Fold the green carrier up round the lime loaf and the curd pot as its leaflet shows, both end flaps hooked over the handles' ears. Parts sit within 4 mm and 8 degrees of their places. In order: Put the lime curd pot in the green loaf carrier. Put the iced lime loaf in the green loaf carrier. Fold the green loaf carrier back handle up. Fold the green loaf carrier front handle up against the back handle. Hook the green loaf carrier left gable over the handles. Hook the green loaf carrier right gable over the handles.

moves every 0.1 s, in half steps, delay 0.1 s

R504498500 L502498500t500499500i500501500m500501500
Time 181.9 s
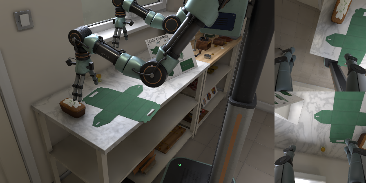C531 R476613584500600500462500408126t500425646i512574647m488574647e548580561 L446627465500600500538500592126t500575645i512426647m488426647e517592438

L513508507504514498500t500491500i500509500m500509500
L528526518511534493500t500488500i500512500m500512500
R502498500 L538538527517546491500t500489500i500511500m500511500
L540540527519550490500t500492500i500511500m500511500
L543540528521552490500t500494500i500511500m500511500
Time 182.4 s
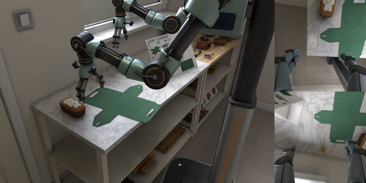C531 R476613584500600500462500408126t500425646i512574647m488574647e548580561 L452633470507599508560489579106t500562646i512439647m488439647e520594437

L543538528523550492500t500494500i500511500m500511500
L542536527524548494500t500494500i500511500m500511500
L544536526526548496500t500493500i500511500m500511500
L547532528528546496500t500492500i500511500m500511500
L548530526528546498500t500492500i500511500m500511500
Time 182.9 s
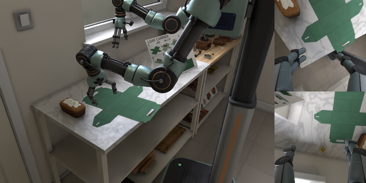C531 R476613584500600500462500408126t500425646i512574647m488574647e548580561 L463644477520595524588471539079t500553646i512456647m488456647e525597436

L548528526530544499500t500491500i500512500m500512500
L548528526532542501500t500491500i500512500m500512500
L550526526534544503500t500491500i500512500m500512500
L550524524536542503500t500489500i500512500m500512500
L550522526539540505500t500488500i500506500m500506500
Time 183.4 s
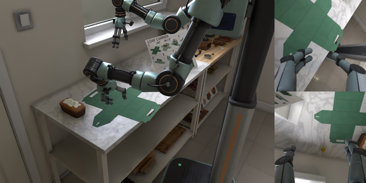C531 R476613584500600500462500408126t500425646i512574647m488574647e548580561 L476652485533586540594468490049t500539646i512473647m488473647e532599435

L550520524539538507500t500487500i500505500m500505500
L550516524539536509500t500488500
L552516524541534511500t500494498i500507498m500507498
L552516524543532514500t500496500i500501500m500501500
L550514522546530516500t500498500
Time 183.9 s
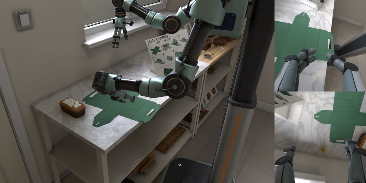C531 R476613584500600500462500408126t500425646i512574647m488574647e548580561 L490657492544571556585486450024t500523645i512482646m488482646e538601434

L550510522546526516500
L548508520544522518500t500499500i500499500m500499500
L546508518546520520500
L544506516546518522500
L544504516546514526500
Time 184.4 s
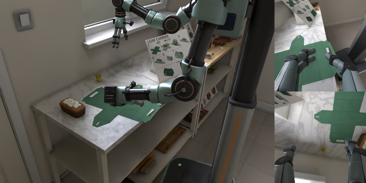C531 R476613584500600500462500408126t500425646i512574647m488574647e548580561 L503659498548551572571526434024t500522646i512480647m488480647e546603432

L545504514547512528500
L541502515547508530500
L539502513545504530500
L539502509543500532500
L535502507541496535500
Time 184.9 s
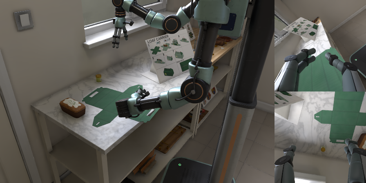C531 R476613584500600500462500408126t500425646i512574647m488574647e548580561 L513660502543529586553569450024t500521646i512480647m488480647e554604431

L530502503539494537500
L530502501537490539500
L528504500533486539500
L526506498532482541500
L526506494528480544500
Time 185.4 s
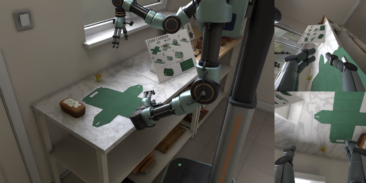C531 R476613584500600500462500408126t500425646i512574647m488574647e548580561 L520661503529512595529593479024t500521646i512480647m488480647e563604429

L523506492524478544500
L517504492517482533500
L510502495507492515500
L502500500502498504500
hold
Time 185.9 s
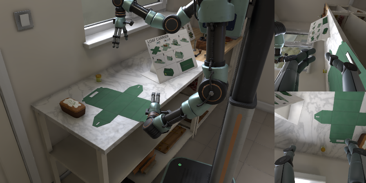C531 R476613584500600500462500408126t500425646i512574647m488574647e548580561 L524662501512500599500600500024t500521646i512480647m488480647e569603428

hold
B500504506
B499513520
B498524537
B496534551
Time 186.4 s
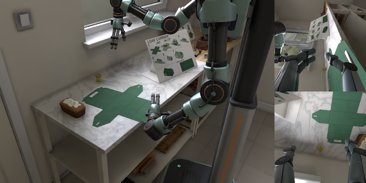C531 R472614578500600499465499406126t500425646i512574647m488574647e545580557 L523662496508501600500600499024t500521646i512480647m488480647e570603425

B495540560
B495541561
B496537556
B497528542
L505496512 B498517527
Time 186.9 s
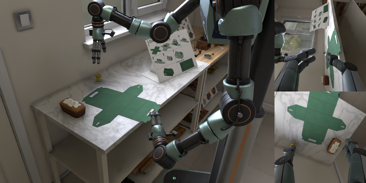C531 R452613526501600501486501401126t500425646i512574647m488574647e528580525 L519662457487499599500600501024t500521646i512480647m488480647e580603401

B500506513
B506504515
B513511530
B520519546
B524524557
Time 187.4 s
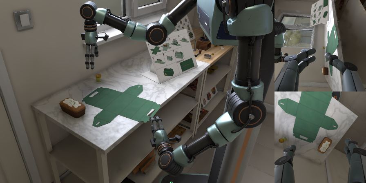C531 R446613514500600499493499400126t500425646i512574647m488574647e520580513 L518662451479501598500600499024t500521646i512480647m488480647e583603394

B526526563
B524525561
B520520550
B514514537
B507507519
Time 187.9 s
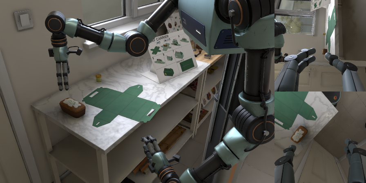C531 R425613466501600501515501401126t500425646i512574647m488574647e499580484 L509662420459500591501600501024t500521646i512480647m488480647e586603381

hold
hold
hold
hold
hold
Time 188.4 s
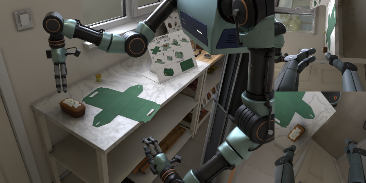C531 R424613460500600500518500402126t500425646i512574647m488574647e497580479 L510662417456500590500600500024t500521646i512480647m488480647e587603380

hold
hold
hold
hold
hold
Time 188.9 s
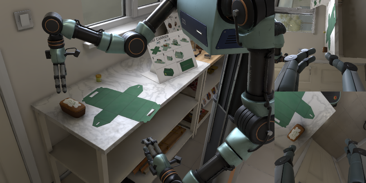C531 R424613460500600500518500402126t500425646i512574647m488574647e497580479 L509662416456500590500600500024t500521646i512480647m488480647e586603380

R502504500 L500504500
R502516500e498516500 L500516500e498518500
R502532502e498534500 L502532502e500536500
R502544502e498544500 L502544502e496544500
R500548502e500542502 L500548502e490542499
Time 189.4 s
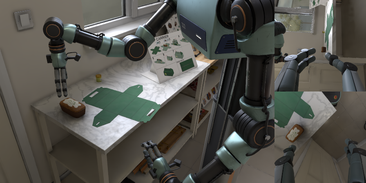C531 R424619460500600500518500402126t500425646i512574647m488574647e497584479 L509668416456500590500600500024t500521646i512480647m488480647e586607379

R502548502e500542502 L500548500e490544499
R502540502e498540500 L502540500e498542500
R502538500e498540500 L502538502e500542500
R502536500e498540500 L502538502e500542500
R502536502e498540500 L502540502e500542500
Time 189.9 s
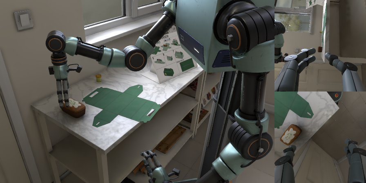C531 R424631460500600500518500402126t500425646i512574647m488574647e497596479 L509680417456500590500600500024t500521646i512480647m488480647e585618379

R502536502e498540500 L502538500e502542500
R502526502e496536498 L502526500e512538499
R502512500 Le510522499
L502500502
R502498502
